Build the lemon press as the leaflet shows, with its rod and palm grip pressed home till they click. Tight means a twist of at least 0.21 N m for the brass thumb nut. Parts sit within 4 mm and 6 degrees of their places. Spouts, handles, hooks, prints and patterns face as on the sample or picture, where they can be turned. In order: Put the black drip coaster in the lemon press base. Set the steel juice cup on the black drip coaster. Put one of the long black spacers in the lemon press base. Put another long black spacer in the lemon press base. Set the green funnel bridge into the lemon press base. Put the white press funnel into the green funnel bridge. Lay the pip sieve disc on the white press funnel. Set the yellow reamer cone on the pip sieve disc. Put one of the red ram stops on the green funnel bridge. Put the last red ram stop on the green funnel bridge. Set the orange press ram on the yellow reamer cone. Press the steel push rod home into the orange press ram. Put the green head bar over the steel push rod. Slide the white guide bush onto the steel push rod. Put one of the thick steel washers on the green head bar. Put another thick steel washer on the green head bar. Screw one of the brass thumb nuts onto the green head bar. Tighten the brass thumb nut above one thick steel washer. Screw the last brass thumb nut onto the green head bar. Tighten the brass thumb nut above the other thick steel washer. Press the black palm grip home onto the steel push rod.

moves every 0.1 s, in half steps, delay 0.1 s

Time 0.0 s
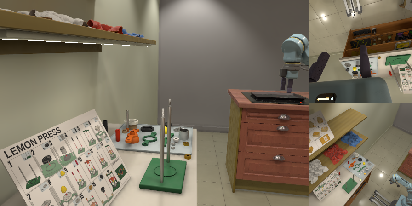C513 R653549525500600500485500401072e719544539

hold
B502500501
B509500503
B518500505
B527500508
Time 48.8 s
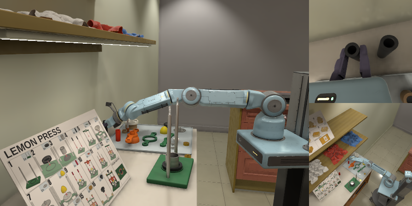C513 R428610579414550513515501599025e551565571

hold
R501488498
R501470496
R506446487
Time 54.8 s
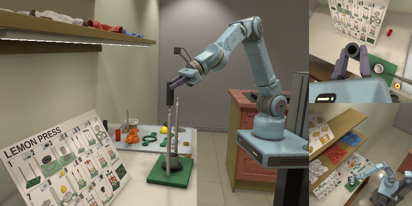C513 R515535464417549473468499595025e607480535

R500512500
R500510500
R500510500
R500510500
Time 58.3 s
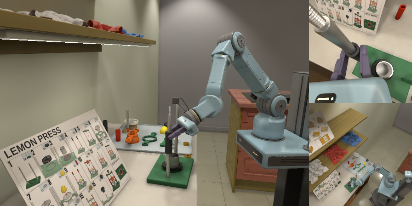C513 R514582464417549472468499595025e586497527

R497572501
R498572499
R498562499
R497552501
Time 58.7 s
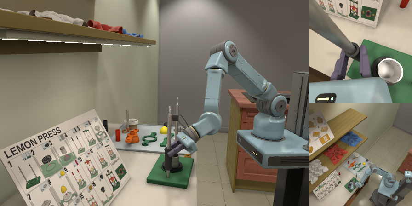C513 R515598464417549473469499595025e578508524

R497536501
R496520501
R497510501
hold
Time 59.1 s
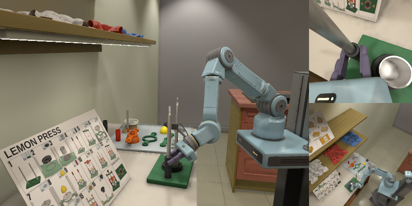C513 R515605464417548473469499595025e574514522

hold
R496500501501500498510
R496500501501500498509
R498500499
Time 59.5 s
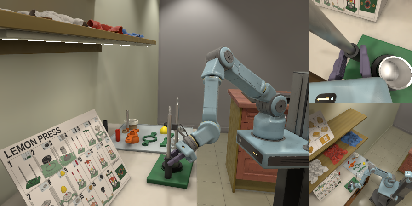C513 R514605464417549473469499595032e574514522

hold
R504498501
R513494506
R523490512
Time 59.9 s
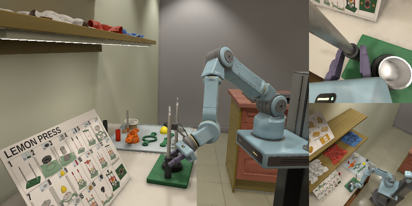C513 R515605464417549473469499595034e574514522

R539484517
R547472518
R534442511
R515416505
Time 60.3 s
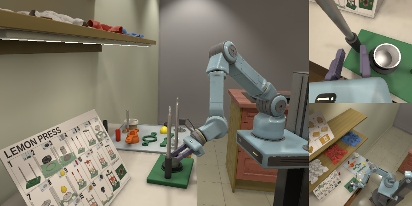C513 R522601467417549473469500595034e577508524

R506400502
R502392501
R499390502
R496394507500502500500
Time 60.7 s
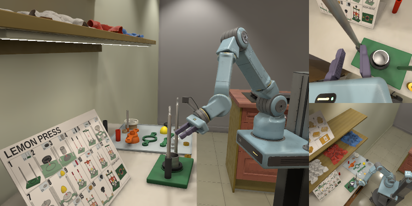C513 R524577468417549473469500595034e590493529

R489398522500504500500
R481406538499506502500
R469422561499510502500
R461440580499514502500
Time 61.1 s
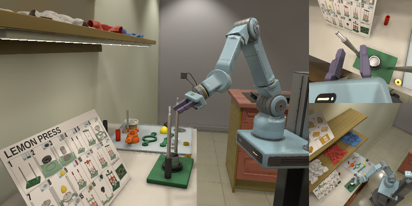C513 R521555475416548476472500596034e604482536

R455456591501516503500
R452468594501516503500
R449478597499518502500
R449488599499518502500
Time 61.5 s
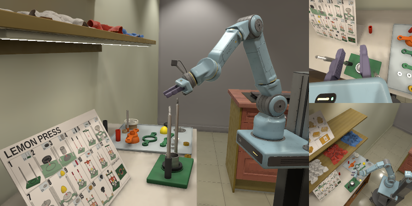C513 R513547492413547485482499598034e609478543

R447500596499516502500
R447514592500516500500
R445528591502516501500e459518529
R444538587501514503500
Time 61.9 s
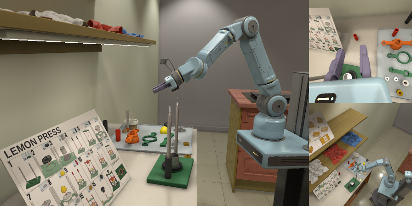C513 R499547516412547498497499600034e606478548

R445548583499512502500
R447552577499512502500
R447554577499512502500
R447556577499512502500
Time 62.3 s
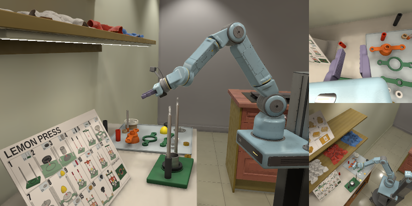C513 R487558534411545506506499600034e595485555

R447554577499514502500
R447556577499514502500
R448556575501512503500
R447556577501512503500
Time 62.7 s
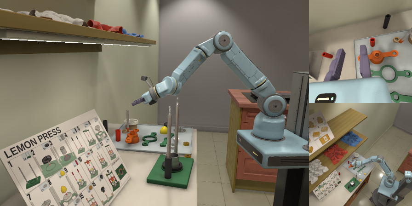C513 R476571551412544515517500599034e582494562

R448554575499512502500
R447556577500512500500
R447556577500512500500
R448554575499512502500
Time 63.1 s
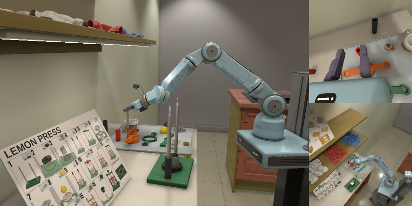C513 R465582567413544522525499597034e571507568

R448554575499512502500
R450554574499512502500
R458546564501510503500
R464538553501508503500
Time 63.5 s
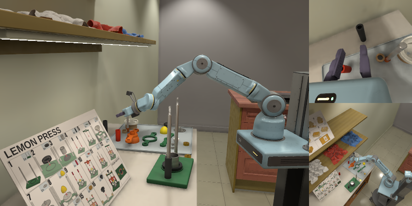C513 R453595585415543531535500594034e562523573

R470528541499506502500
R479522531500504500500
R490512518500502500500
hold
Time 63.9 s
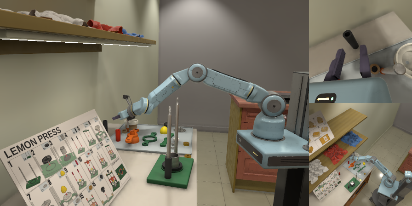C513 R447601594416542535539500592034e558533575

hold
hold
R490508499500500500506
R480516498
R473522498
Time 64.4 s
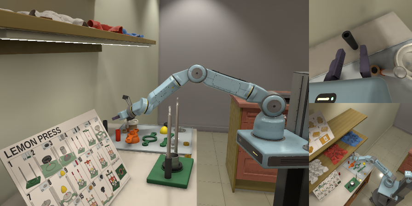C513 R446602594416542535539500592034e557535575

R473520499
R471522499
R472522497
R475520500
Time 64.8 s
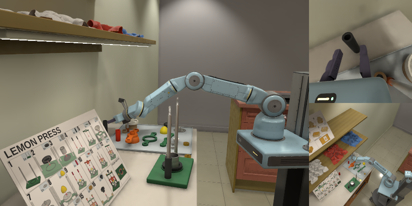C513 R440607593416542535539500592040e554545572

R476516503
R477514505
R479512506
R481510506
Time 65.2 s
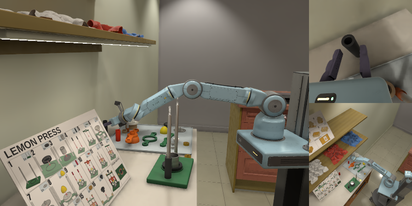C513 R435610594416542535539500592040e551555570

R482508505
R483506501
R485504499
hold
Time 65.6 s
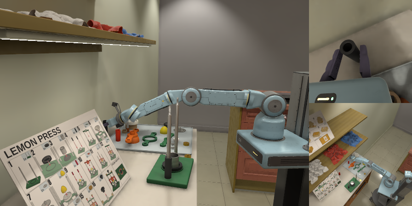C513 R431612595416542535539500592040e551565571

hold
hold
hold
R500502500500500500481
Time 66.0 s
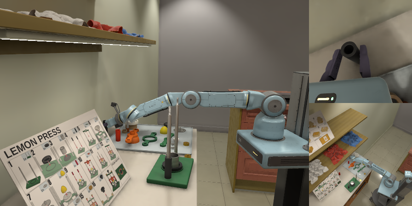C513 R430613595416542535539500592040e551568571

hold
hold
hold
hold
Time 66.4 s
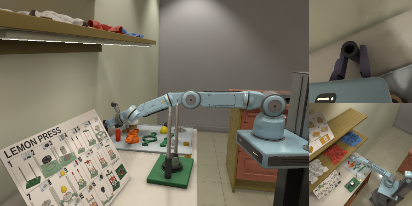C513 R430613595416542535539500592025e551569571

R498498499500500500493
hold
R500500500
R502498501
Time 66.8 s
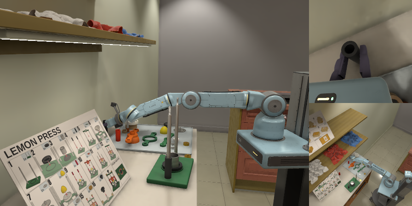C513 R429613594416542535539500592025e551569571

R501484498
R501468496500498500500
R508448488500496500500
R514436482500494500500
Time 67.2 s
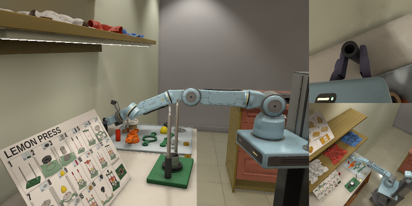C513 R430608594416542534538500593025e551565571

R523444474500490500500
R528466473501488498500e515416480
R530476474501490498500e515432499
R531474470500490500500e518438516
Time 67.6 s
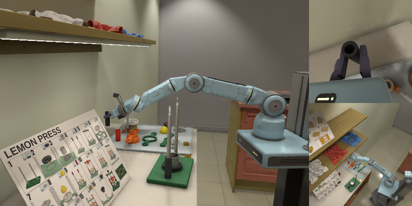C513 R435597588414542528530499595025e553545568

R538462462500484500500e529428533
R552450445500478500500e539416547
R562440434498474499500e548414552
R564436428500472500500
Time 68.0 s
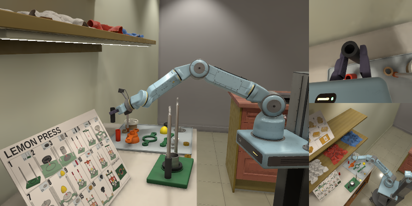C513 R445588578411542516518500598025e560529575

R563438430500472500500
R565438431500472500500
R564440433500472500500
R564440433500472500500
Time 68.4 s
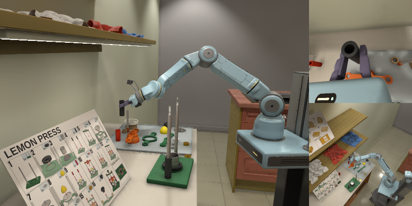C513 R459575563409542497497500600025e571512583

R564440435501474498500
R564440433501474498500
R565440431500474500500
R564440433498472499500
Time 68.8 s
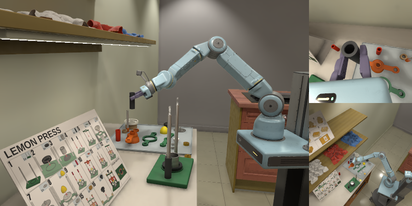C513 R474561548412543479477499597025e582500586

R564438433498472499500
R564440435500474500500
R564442433500474500500
R569442432500472500500
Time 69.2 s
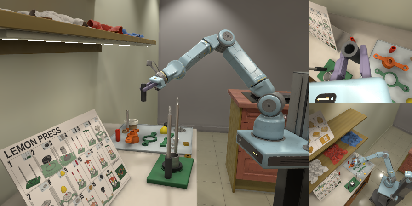C513 R486550535417542464460500592025e593492588

R571446433500472500500
R574452434500474500500
R579460433500474500500
R581470434498474499500
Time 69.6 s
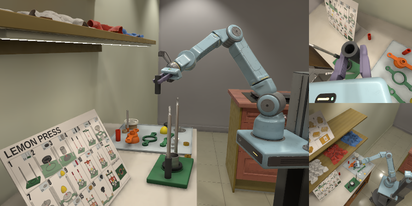C513 R504537518427543446440499580025e602486589

R585480433498476499500
R586488436500476500500
R583494439500478500500
R570500447500480500500
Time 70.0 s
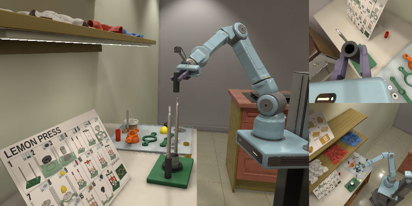C513 R524533503439543434426499568025e609483590

R542506463500486500500
R505514485498492499500
R489514496
hold
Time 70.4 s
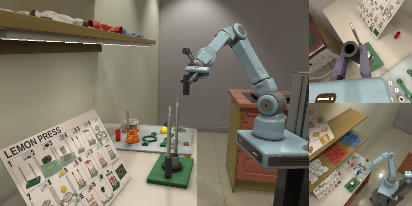C513 R530535496445542428421500561025e608483591

hold
hold
hold
hold
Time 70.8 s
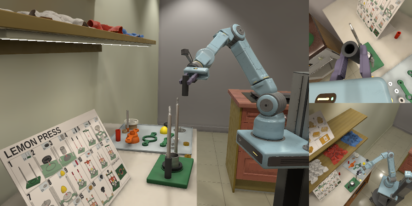C513 R530536496445542428421500561025e606484592

R499500502
R494500504
R492500506
R490502505
R492502506
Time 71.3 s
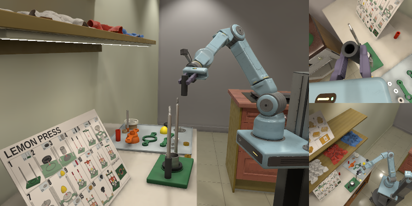C513 R529536497445542428421500561025e606485592

R492502506
R492502506502500501500
R490502505
R492502506
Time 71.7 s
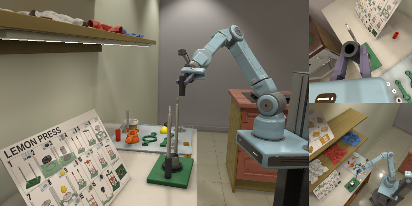C513 R527536499445543428421500561025e605486593

R491502508
R489502507
R490502505
R492502506
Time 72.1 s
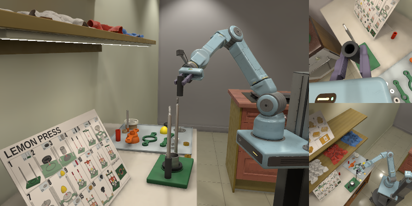C513 R525537500445543429421499561025e604486593

R492504506
R494506504
R497510501
R500510500
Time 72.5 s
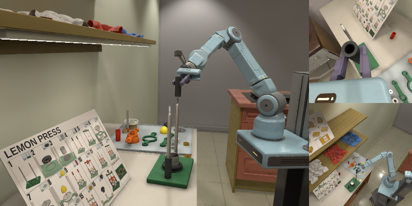C513 R523538501445543428421499561025e603488594

R500510500
R499512502
R499512502
R500512500
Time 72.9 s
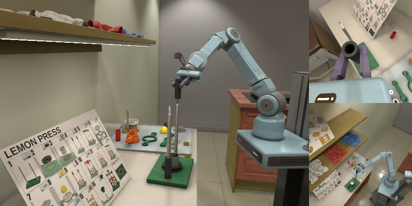C513 R523540501445543428421499561025e601489595

R501510498
R500510500
R500510500
R500510500
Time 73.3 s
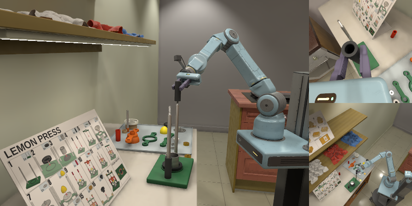C513 R523543501445543429421499561025e600490596

R500512500
R500512500
R500512500
R500510500
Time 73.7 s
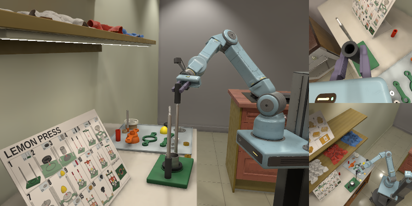C513 R523545501445543428421499561025e598491596

R500510500
R500512500
R500510500
hold
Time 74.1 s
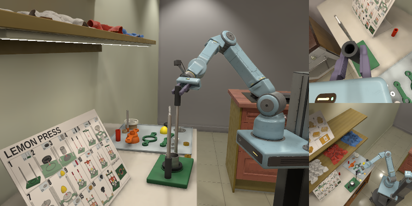C513 R523548501445543428421499561025e596493597

hold
R499516502
R499534502e482514503
R497552501
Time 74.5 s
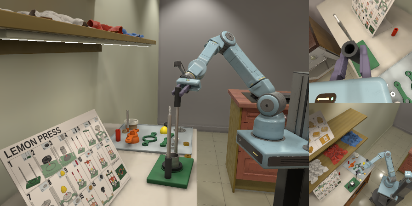C513 R523549501445543429421499561025e595494597

R500564500
R499570502
R499572502
R499572502
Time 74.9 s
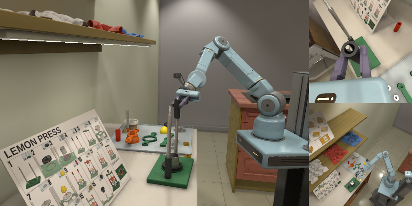C513 R523563501445543428421499561025e587501599

R499576502
R499576502
R499572502
R499574502
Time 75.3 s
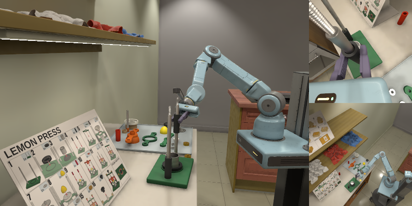C513 R523579501445543428421499561025e578514601

R499574502e465560503
R497572501e468558502
R497572501e471562505
R499562502e477556501
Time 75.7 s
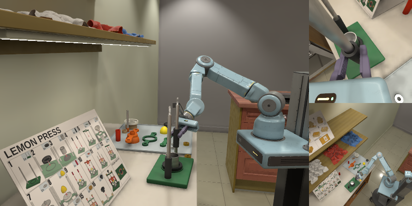C513 R523596501445543428421499561025e570528602

R499550502
R499534502
R499520504
R499510504
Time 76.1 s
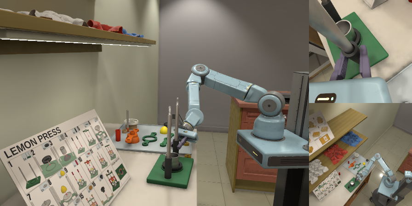C513 R523607501445543428421500561025e566539603

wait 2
R500500500500500500500
hold
R498498499
hold
R500500500
hold
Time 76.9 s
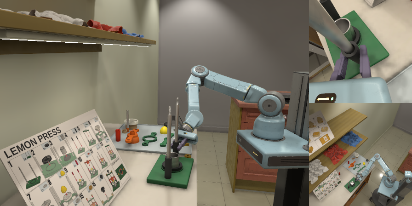C513 R523608501445542428420500561025e565540603

R500498500
hold
R500500500500500500510
R500500500500500500509
hold
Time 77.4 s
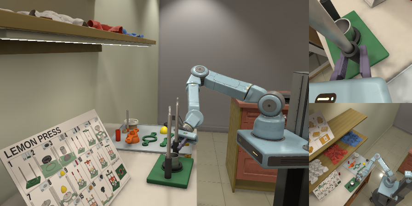C513 R523608501445542428420500561026e565540603

hold
R501500503
R504498512
R509494524502500501500
